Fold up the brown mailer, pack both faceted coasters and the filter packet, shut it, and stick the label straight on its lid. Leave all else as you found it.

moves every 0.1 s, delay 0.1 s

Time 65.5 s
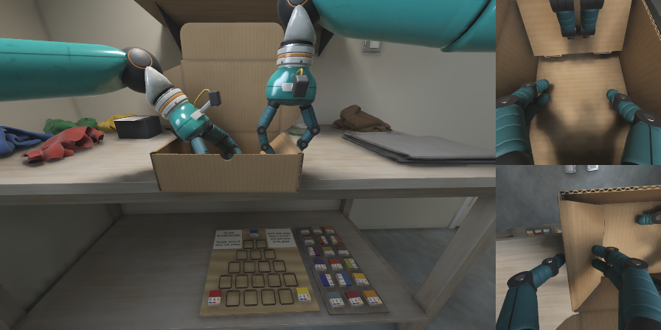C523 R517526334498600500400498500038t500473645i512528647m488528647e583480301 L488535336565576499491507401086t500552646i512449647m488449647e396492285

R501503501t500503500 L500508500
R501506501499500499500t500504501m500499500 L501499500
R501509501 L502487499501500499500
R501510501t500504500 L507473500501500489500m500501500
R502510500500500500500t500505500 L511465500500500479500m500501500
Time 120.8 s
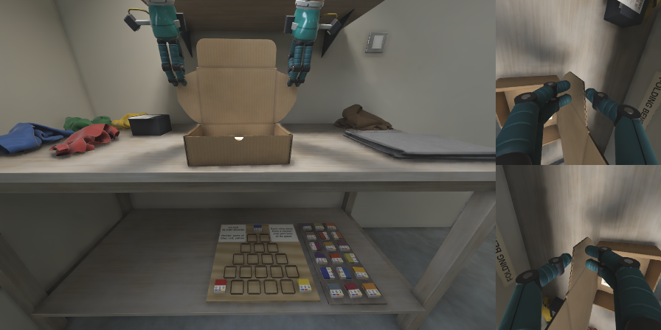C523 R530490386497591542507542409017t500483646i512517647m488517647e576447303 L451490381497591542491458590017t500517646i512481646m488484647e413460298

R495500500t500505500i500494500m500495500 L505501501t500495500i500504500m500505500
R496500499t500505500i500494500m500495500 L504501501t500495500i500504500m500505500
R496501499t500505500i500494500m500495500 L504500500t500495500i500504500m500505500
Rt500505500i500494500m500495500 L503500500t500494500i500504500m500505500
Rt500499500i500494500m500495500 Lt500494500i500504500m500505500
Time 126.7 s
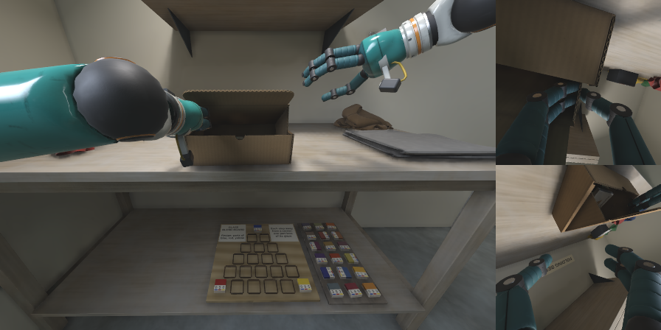C523 R537496362426549546433453443079t500451646i512548647m488548647e614440279 L466516351495526596402518490000t500508645i512494646m488491646e396507277

R469505534484488503500 L500498500498499500500
R473506529488490503500 L500498500498499500500
R480505522492493502500 L500499501
R486503516494495501500
R488504513495496501500 L500499500499500500500
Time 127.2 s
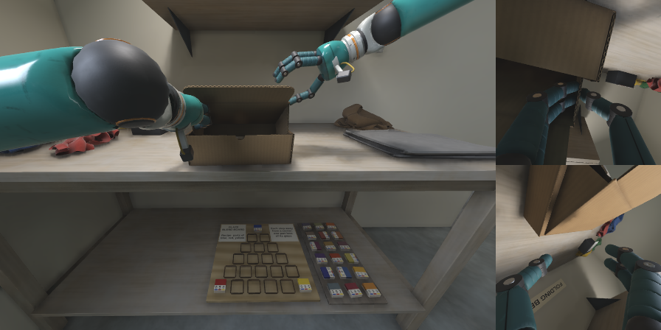C523 R524498376418554519446436445079t500451646i512548647m488548647e591448298 L466515351494528596402518489000t500508645i512494646m488491646e397506278

R488505514495496501500
R488504515495496501500 L500499501499500499500
R487505513495496501500
R484523509497498501500 L500499501498500500500
R481545505 L500498501498500500500
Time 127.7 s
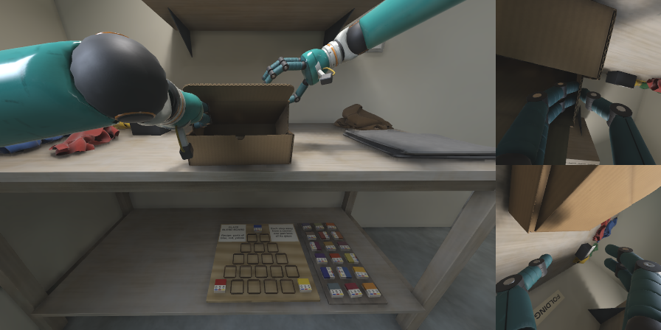C523 R516504383416553507451430447079t500451646i512548647m488548647e571461306 L466514351494530595402518488000t500508645i512494646m488491646e397506278

R487542501 L500497501498500499500
R495525499500500500500 L500497501497500499500
R500513498 L500496501497500500500
R500512497 L500497501497500500500
R501507498
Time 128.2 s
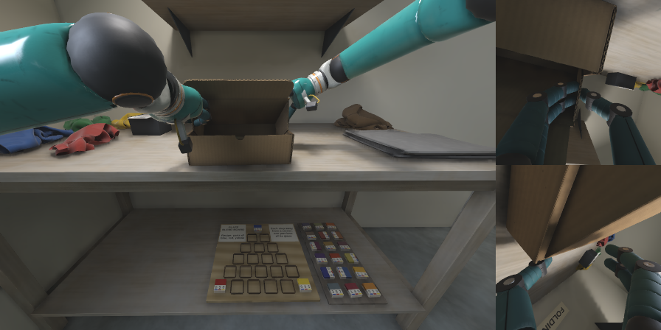C523 R512517383416553506452430448079t500451646i512548647m488548647e567470306 L466513351495534594402517488000t500508645i512494646m488491646e397504279

R501503499 Lt500488494i500507497
hold
hold
L500500499t500490495i500506497m500510496
L500499498t500496498i500502499m500504498
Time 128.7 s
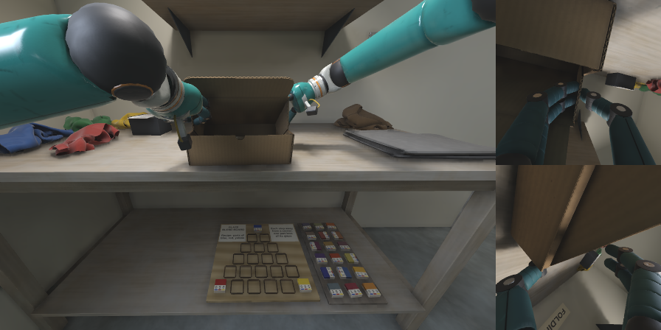C523 R512519382416553507452430448079t500451646i512548647m488548647e568470306 L466512351495535593402517488000t500508645i512494646m488491646e397504280

L500499498t500501500i500499500m500499500
L500498495t500502500i500498500m500498500
L499492483500502500500t500502500i500496500m500497500
L494487472500505500500t500503499i500495500m500496500e482491492
L478489478500512501500t500509500i500490501m500492500
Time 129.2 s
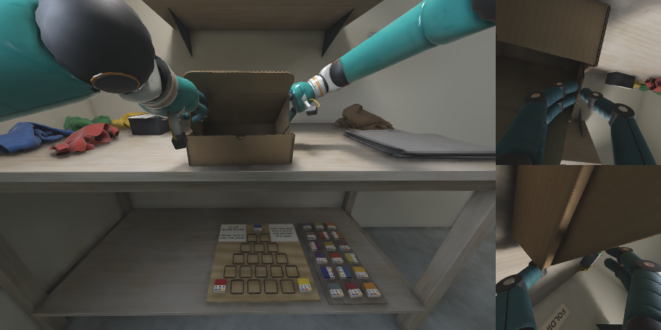C523 R512518382416553507452430448079t500451646i512548647m488548647e568470306 L465509344498535594402517491005t500511645i512491646m488488646e393502278

L464493490501520503500i500491501m500494500
R499500500 L458496496501524503500
L460497496500524503500
L475498496500515502500
L491498498500506501500i500499500m500499501
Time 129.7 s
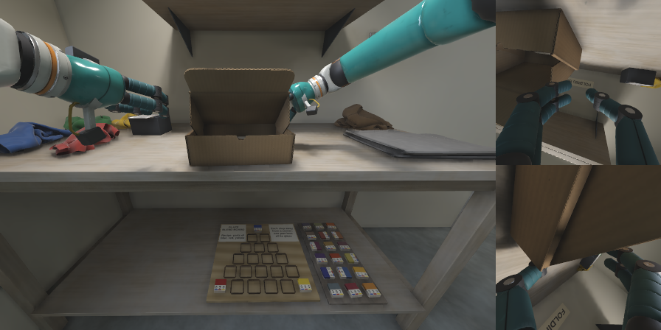C523 R512518382416553507452430448079t500451646i512548647m488548647e568470306 L447507340529535589404513526021t500520645i512482647m488482646e365479253

hold
hold
hold
hold
L502492499492489494500t500495500i500505500m500506500
L505483497484478488500
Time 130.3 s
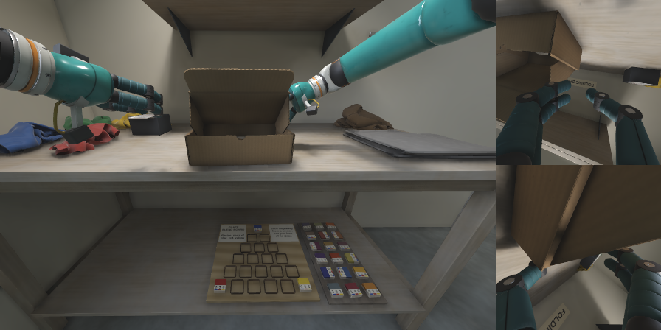C523 R512518382416553507452430448080t500451646i512548647m488548647e568470306 L447507340528537589404514525021t500520645i512481647m488481647e366478255

L507479494481474487500i500505500m500506500
L506479494481474487500t500495500i500505500m500505500e528498544
L505479495481474487500t500499500i500501500m500502500
L504479495481474487500t500492497i500506498m500507497
L505480495480474487500t500498500i500502500m500502500e533484537
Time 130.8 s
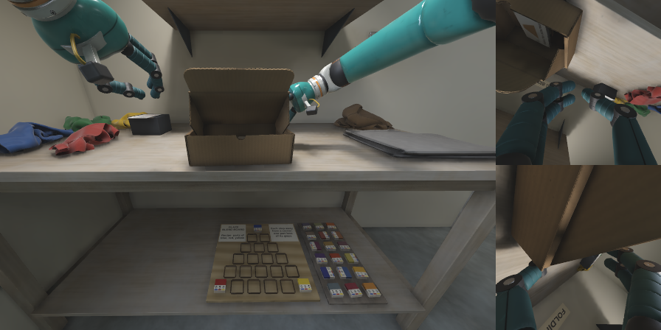C523 R512518382416553507452430448080t500451646i512548647m488548647e568470306 L449496338500562578412537471008t500513645i512488647m488488647e380477277

L508481495480474487500t500493498i500506498m500506498e529470531
L518485494481474487500t500487494i500511495m500511495e532463529
L528491494481474487500t500499500i500501500m500501500e535464527
L533495493481474487500t500506503i500496502m500495502e536466523
L533494493481473487500e532468517
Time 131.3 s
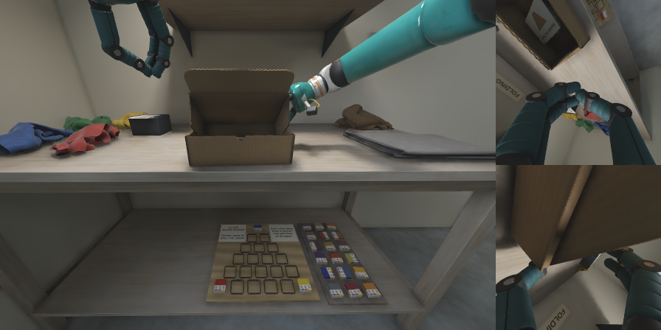C523 R512519382416553507452430448080t500451646i512548647m488548647e568470306 L460489333487589544452533419000t500507644i512493645m488494645e398460292

L533494493481473486500t500504502e529469512
L533495494482474486500e526471508
L533495494483475487500e523473505
L537497495484478488500e526480506
L548503497490487492500
